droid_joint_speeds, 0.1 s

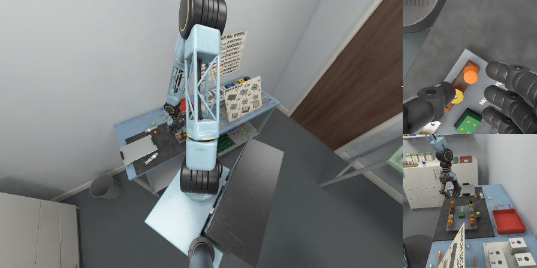R joints 64 38 29 133 -55 21 11, 418 -291 140, 1 0 -100, 100 2 1, 33, tips 0 -29 176, 30 26 178, 0 27 178, -30 27 178. Torso joints 627. Base. Camera -24 140 968, 28 -50 -82, -87 -49 0

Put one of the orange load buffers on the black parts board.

[-0.11, 0.13, -0.12, -0.03, -0.23, -0.07, -0.12, 0.78, 0.000, 0.000, 0.000, 0.000, 0.000, 0.000, 0.000, 0.000, 0.000, 0.000, 0.000, 0.000, -0.001, 0.000, 0.000, 0.00]
